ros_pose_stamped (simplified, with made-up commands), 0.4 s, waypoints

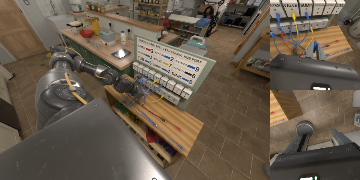R 391 -383 442, 0 0 -100, 0 -100 0, 110. L 468 347 220, 71 -29 -64, -38 -93 0, 11. Base. Head 48 47. Camera 103 59 745, 46 51 -73, 74 -67 0
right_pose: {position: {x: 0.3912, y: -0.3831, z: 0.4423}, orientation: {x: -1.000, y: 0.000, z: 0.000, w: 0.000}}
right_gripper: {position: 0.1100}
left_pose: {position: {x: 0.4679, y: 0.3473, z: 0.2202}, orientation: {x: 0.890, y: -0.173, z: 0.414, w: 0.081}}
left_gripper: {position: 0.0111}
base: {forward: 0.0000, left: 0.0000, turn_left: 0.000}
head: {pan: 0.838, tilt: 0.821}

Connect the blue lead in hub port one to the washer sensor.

right_pose: {position: {x: 0.3913, y: -0.3829, z: 0.4425}, orientation: {x: -1.000, y: 0.000, z: 0.000, w: 0.000}}
left_pose: {position: {x: 0.4836, y: 0.5057, z: 0.2447}, orientation: {x: 0.905, y: -0.036, z: 0.423, w: 0.016}}
left_gripper: {position: 0.0000}
head: {pan: 0.835, tilt: 0.821}
